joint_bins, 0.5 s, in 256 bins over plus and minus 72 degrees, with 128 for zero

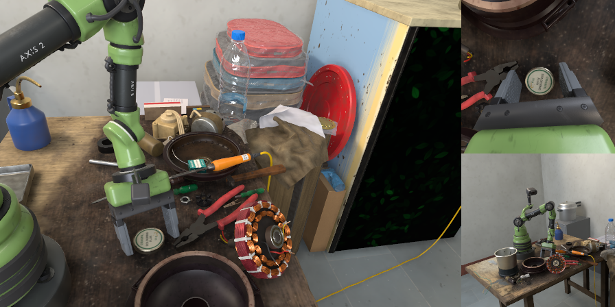R joints 3 61 127 -91 32 9, 195 -91 21, -21 -45 -87, -91 42 0, 68. Camera -67 -388 455, 71 42 -56, 55 -83 7

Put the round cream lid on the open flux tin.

128 128 128 128 128 128 116
